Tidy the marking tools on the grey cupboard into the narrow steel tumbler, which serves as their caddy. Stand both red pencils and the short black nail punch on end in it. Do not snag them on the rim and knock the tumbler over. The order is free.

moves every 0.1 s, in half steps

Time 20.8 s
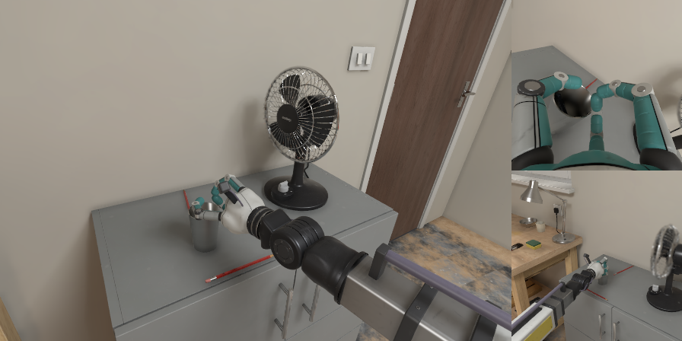C526 R478585387431510571571494570016t500468637i507505632m493504632e539578325

R500452500e498458500
R500440500e500454500
R500442500e500454500
R500446500e500454500
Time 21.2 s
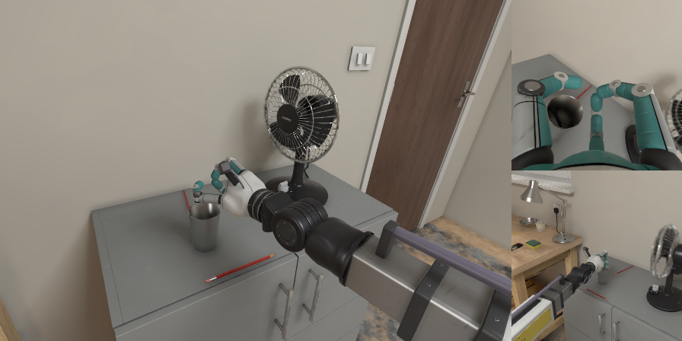C526 R478574387431508571571494570016t500468637i507505632m493504632e539568325

R500448500e500454500
R500448500e500454500
R500450500e500454500
R500452500e500454500
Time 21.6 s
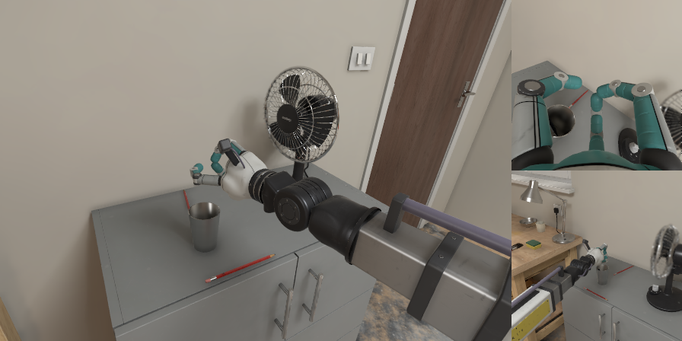C526 R478563387430508571571494570016t500468637i507505632m493504632e539558325

R500450500e500454500
R500454500e498454500
R500466500e498458500
R500482500e498476500
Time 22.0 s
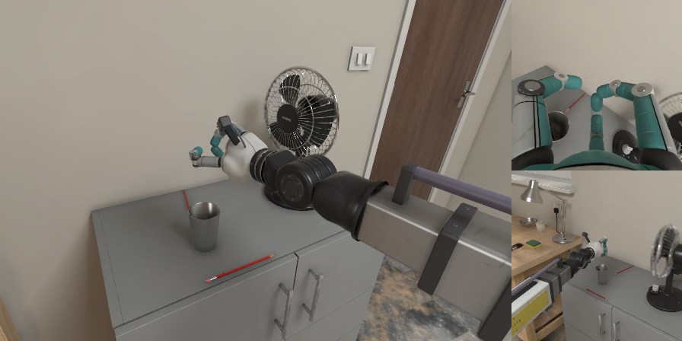C526 R478554387431509571571494570016t500468637i507505632m493504632e539549325

hold
hold
hold
hold
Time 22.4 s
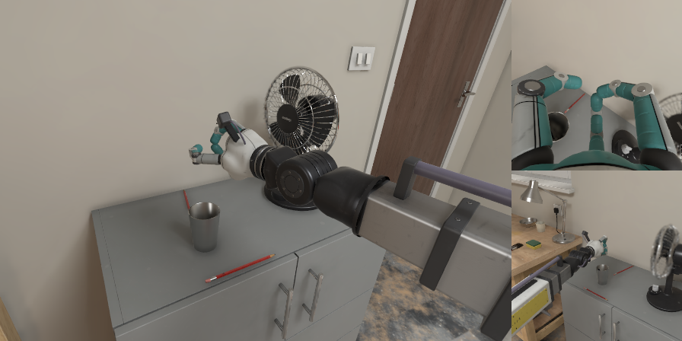C526 R478554387431510571571494570016t500468637i507505632m493504632e539548325

R504514488506498484500t500501496i511506501m489506501
R506532474512494464500t500504496
R508556466512488448500t500508497
R508574464506484440500t500509499m496503500
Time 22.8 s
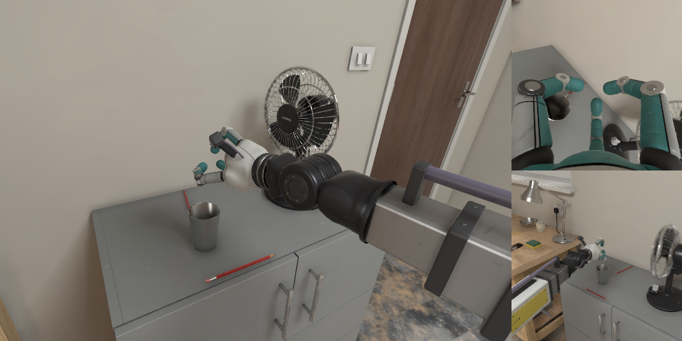C526 R479560383431520569565474572028t500472633i516510633m484509633e540548322

R506586464500482436500
R506588466496482438500t500505500
R506588470492480440500
R506584474488478442500
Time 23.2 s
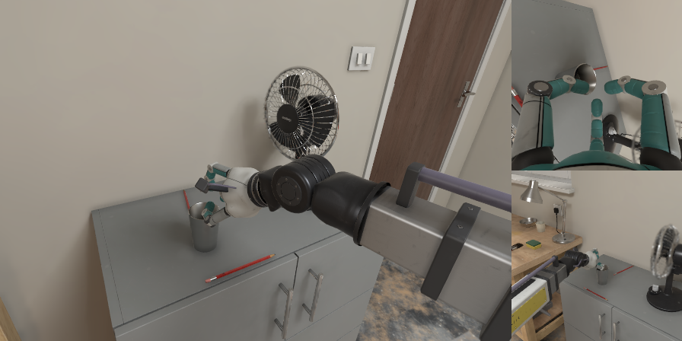C526 R481579375438550560537451579025t500479633i518511633m482510633e537548321

R504580476486476446500
R502574476484474448500
R502568478482474450500
R502562478480474450500
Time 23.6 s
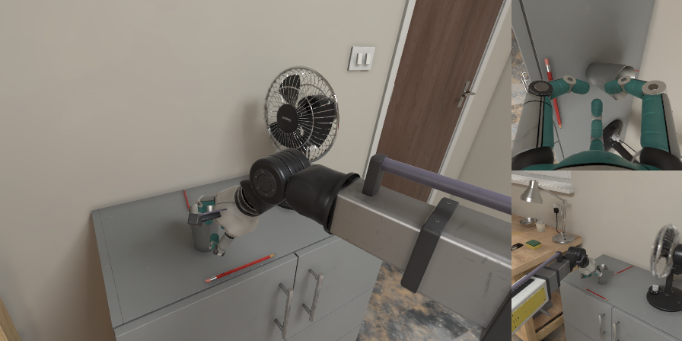C526 R482597369455579541498453588025t500480633i518511633m482510633e530548326

R502554480478472452500
R502546482476472456500
R502540482476472458500
R502532482474472460500
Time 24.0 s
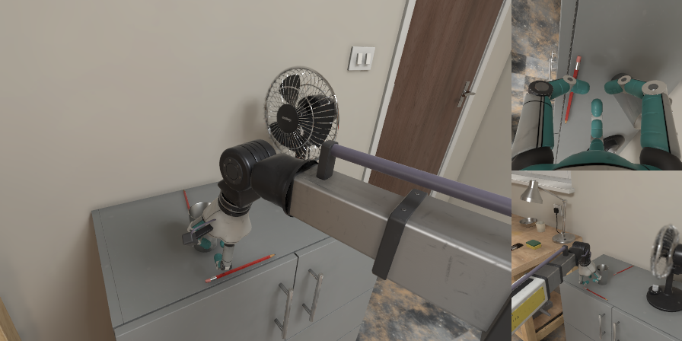C526 R483606364477595520467473591025t500480633i518511633m482510633e518548334

R502522484474474462500
R500514486474476466500
R500508488478482474500
R500502492484488482500
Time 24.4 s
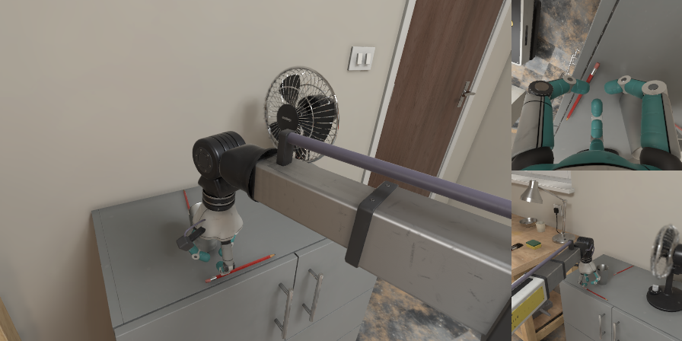C526 R484609361497600502450497586025t500480633i518511633m482510633e506548343

R500500496492494490500
hold
hold
hold
R500504500
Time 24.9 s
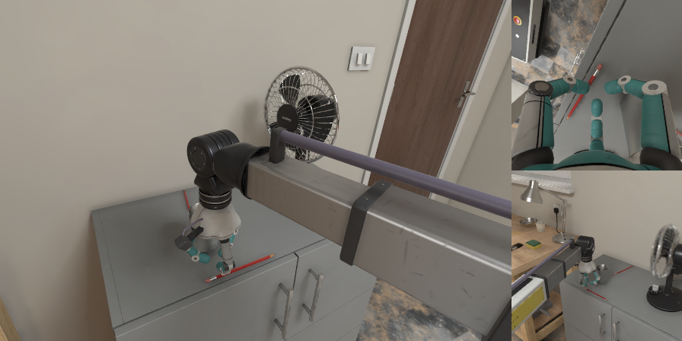C526 R484609361500600500448500586025t500480633i518511633m482510633e503548344

R500518500e502518500
R500534500e502534500
R500546500e502544500
R500544500e502546500
